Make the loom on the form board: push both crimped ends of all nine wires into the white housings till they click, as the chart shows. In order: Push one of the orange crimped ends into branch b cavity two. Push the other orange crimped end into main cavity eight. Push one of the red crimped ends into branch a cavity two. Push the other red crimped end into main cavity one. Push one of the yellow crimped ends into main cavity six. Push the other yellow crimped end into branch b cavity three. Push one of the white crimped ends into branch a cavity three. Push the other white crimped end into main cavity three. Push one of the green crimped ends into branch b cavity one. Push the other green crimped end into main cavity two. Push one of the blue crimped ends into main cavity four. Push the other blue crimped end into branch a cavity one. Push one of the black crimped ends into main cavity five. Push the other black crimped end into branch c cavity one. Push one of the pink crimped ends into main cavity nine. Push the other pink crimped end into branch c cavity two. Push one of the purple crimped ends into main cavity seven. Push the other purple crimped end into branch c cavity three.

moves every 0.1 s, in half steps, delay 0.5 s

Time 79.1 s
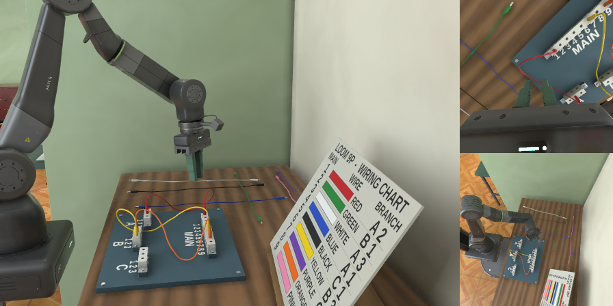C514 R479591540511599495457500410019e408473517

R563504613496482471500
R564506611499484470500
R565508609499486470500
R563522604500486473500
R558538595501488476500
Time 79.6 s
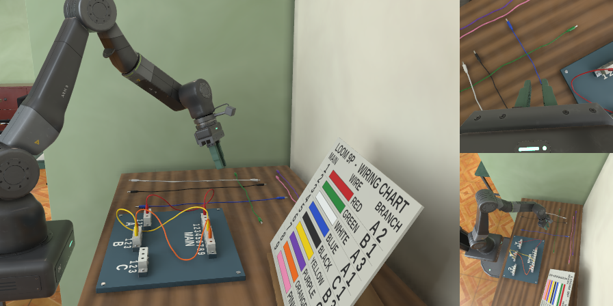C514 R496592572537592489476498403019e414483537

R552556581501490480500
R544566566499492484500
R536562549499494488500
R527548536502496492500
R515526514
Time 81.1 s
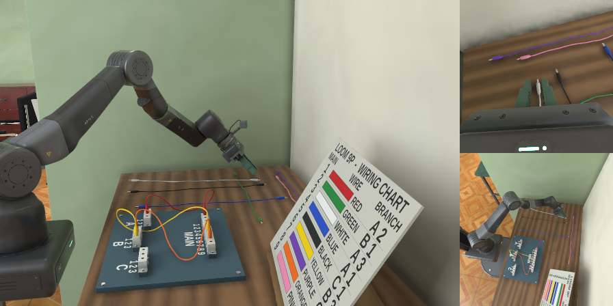C514 R521612616567575497495500400019e428517565

hold
hold
R499500497500500500481
hold
hold
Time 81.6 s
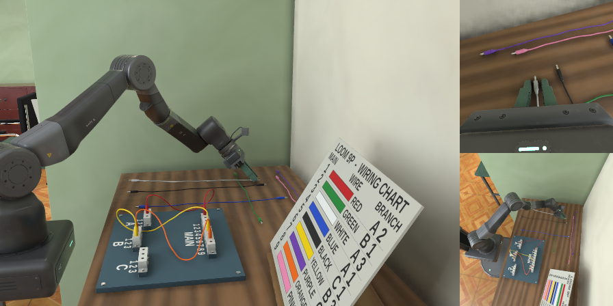C514 R521618615565576497495500400019e429520565

hold
hold
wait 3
R490474484501502503500
R477448469501504507500
R465432454504506511500
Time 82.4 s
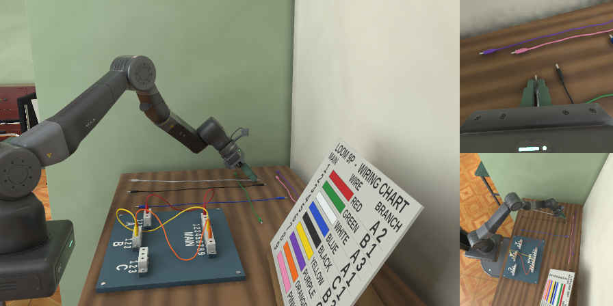C514 R521618615565576497495500400007e429520566

R456434441506510516500
R447436430506514523500
R440438422509516527500
R435440415511516528500
R431446409514516531500
R426462401516518537500
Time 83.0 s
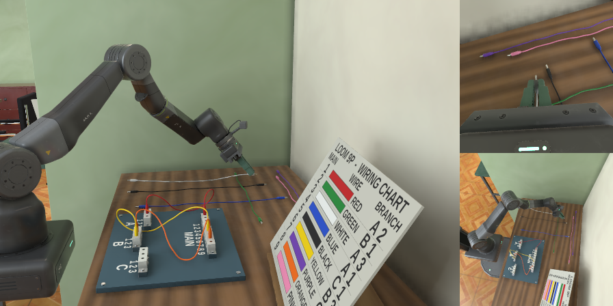C514 R516608608560580496491502400007e424506558

R419478396516520539500
R417488393518520540500
R417492393520522541500
R418494393523524540500
R418494393525528539500
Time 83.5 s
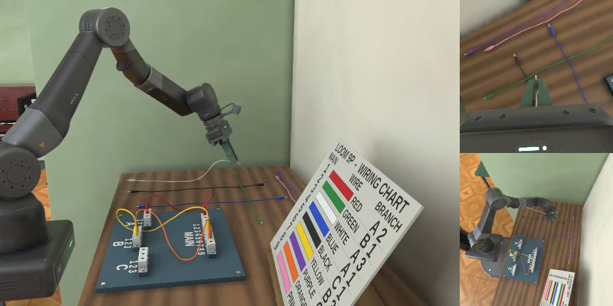C514 R499592585537593499476509403007e415484539

R420494394529532536500
R421494397533534534500
R422494400536540531500
R426496401537544529500
R429496408536548526500
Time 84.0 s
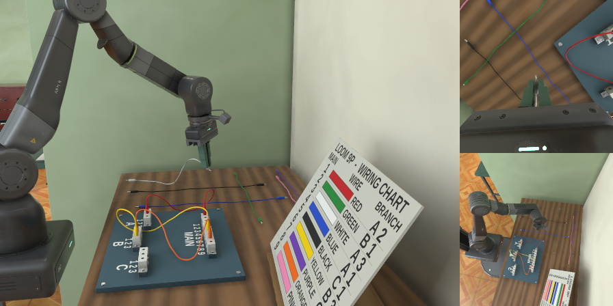C514 R477590556503599514452514413007e408473517

R435498415533550523500
R444510428532550522500
R455526442529546523500
R475546465519530525500
R489558486511514523500
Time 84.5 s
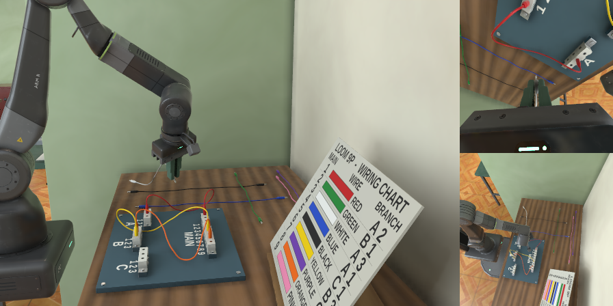C514 R456589529488587548420520444007e401467497

R497556496506506521500
R498544499504504515500
R497522501501502507500
R499506502499500502500
hold
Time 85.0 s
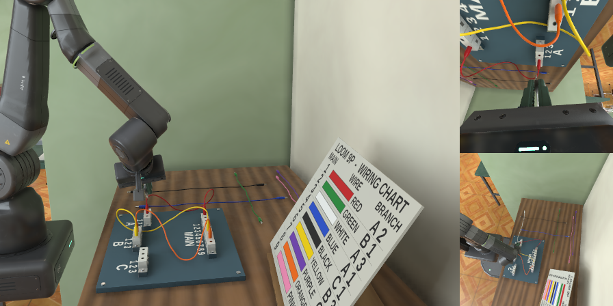C514 R444596514494570571402509483007e413471486

hold
hold
R498498499
hold
R500500500
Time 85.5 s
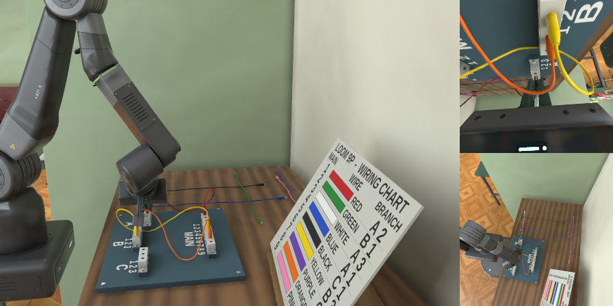C514 R444604514489568573401500485007e421476484

R499502502
R499504502
R499504502
R499506502
R499510502
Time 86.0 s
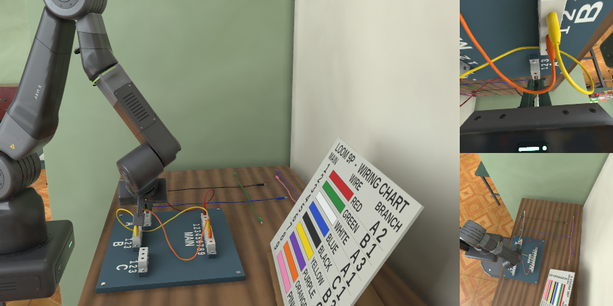C514 R444604513489568573401500485007e421476484

R497510501
hold
hold
hold
R498500499500500500512
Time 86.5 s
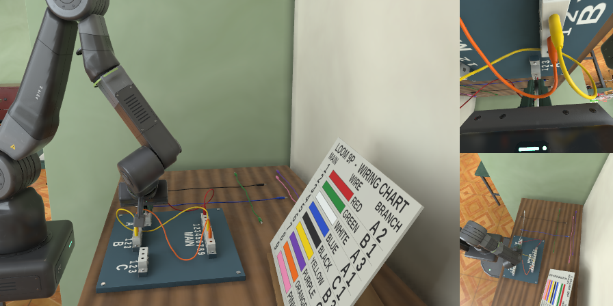C514 R445605514489568573401500485007e423477484

hold
hold
R498498499
R498494499
R497492501
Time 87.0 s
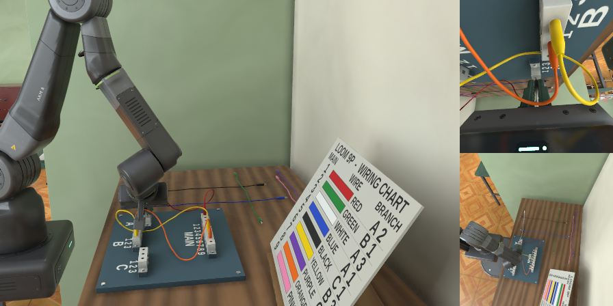C514 R445606514489567573401500485006e424477484

R499494502
hold
hold
R498500499500500500481
hold
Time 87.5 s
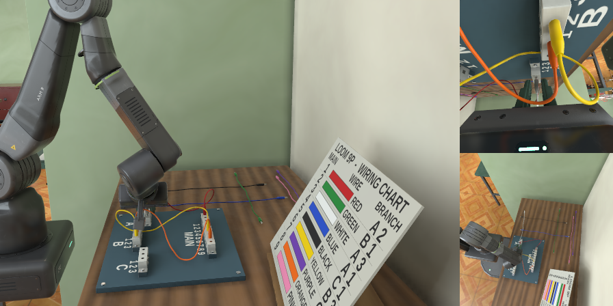C514 R445605514489567573401500485018e423477484

hold
hold
hold
hold
hold
hold
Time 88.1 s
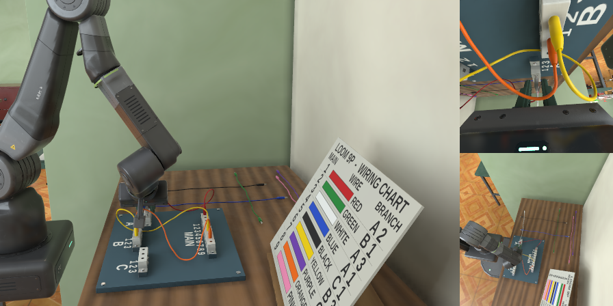C514 R445605514489567573401500485018e423476484

R499506502
R499512502
R499518502
R499522502
hold
R499510502496500500512
